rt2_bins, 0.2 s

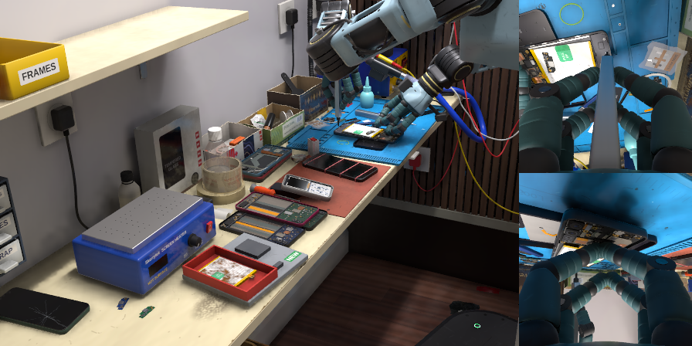R 378 -23 41, 54 47 -70, -66 75 -1, 0, tips 17 -9 128, 19 1 126, -19 6 130, -19 -4 129. L 497 -12 86, -1 -10 -99, 100 3 -2, 7, tips 19 13 131, 19 -10 131, -19 -5 130, -19 5 130. Base. Camera -528 1255 645, 66 -62 -42, -70 -71 -5

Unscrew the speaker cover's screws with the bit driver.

0 128 128 128 128 128 128 255 128 128 128 128 128 128 128 128 128 128 128 128 123 131 128 128 130 40 255 128 128 128 128 128 128 128 128 128 128 128 128 128 128 128
